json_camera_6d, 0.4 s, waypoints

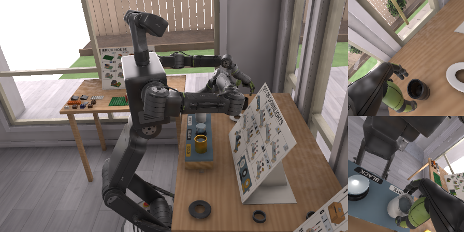R 142 -28 1574, 8 85 52, -98 -3 20, 63, tips 15 8 124, 24 86 125, 7 85 126, -10 40 66, -21 39 59. L 419 -138 1760, 8 85 53, -97 -6 24, 66, tips 15 -7 125, 24 -88 126, 6 -87 126, -10 -40 66, -22 -39 60. Base. Camera 1752, -8 -85 -52
{"right": {"position": [0.142, -0.028, 1.574], "rotation": [-0.184, 0.521, -0.833, -0.980, -0.031, 0.197], "gripper": 0.063, "thumb": [0.015, 0.008, 0.124], "index": [0.024, 0.086, 0.125], "middle": [0.007, 0.085, 0.126], "ring": [-0.010, 0.040, 0.066], "little": [-0.021, 0.039, 0.059]}, "left": {"position": [0.419, -0.138, 1.760], "rotation": [-0.233, 0.529, -0.816, -0.969, -0.058, 0.239], "gripper": 0.066, "thumb": [0.015, -0.007, 0.125], "index": [0.024, -0.088, 0.126], "middle": [0.006, -0.087, 0.126], "ring": [-0.010, -0.040, 0.066], "little": [-0.022, -0.039, 0.060]}, "base": [0.000, 0.000, 0.000]}

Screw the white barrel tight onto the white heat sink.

{"right": {"position": [0.143, -0.029, 1.573], "rotation": [0.544, 0.390, -0.743, -0.835, 0.341, -0.432], "gripper": 0.051, "thumb": [0.015, 0.013, 0.124], "index": [0.024, 0.080, 0.125], "middle": [0.007, 0.079, 0.126], "ring": [-0.010, 0.040, 0.066], "little": [-0.021, 0.039, 0.059]}, "left": {"position": [0.419, -0.139, 1.760], "rotation": [-0.233, 0.529, -0.816, -0.969, -0.058, 0.239], "gripper": 0.065, "thumb": [0.015, -0.006, 0.125], "index": [0.024, -0.087, 0.126], "middle": [0.006, -0.087, 0.126], "ring": [-0.010, -0.040, 0.065], "little": [-0.021, -0.039, 0.060]}, "base": [0.000, 0.000, 0.000]}
